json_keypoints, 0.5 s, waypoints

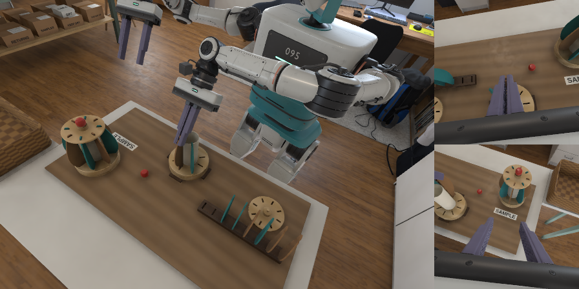R 482 -374 282, 52 26 -81, 44 -90 0, 56. L 526 -70 177, 55 14 -82, 24 -97 0, 3. Base. Camera 792 270 656, -53 -41 -75, -70 70 11
{"right": {"points": [418.8, -405.1, 379.4, 465.0, -340.4, 281.9, 498.0, -408.6, 281.8]}, "left": {"points": [460.3, -86.3, 275.9, 529.0, -81.2, 177.0, 523.5, -58.6, 177.1]}, "base": [0.0, 0.0, 0.000]}

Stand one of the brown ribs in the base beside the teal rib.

{"right": {"points": [418.8, -404.9, 379.6, 465.0, -340.2, 282.1, 498.0, -408.4, 281.9]}, "left": {"points": [461.2, -85.6, 265.2, 529.4, -79.0, 166.1, 524.6, -59.3, 166.2]}}
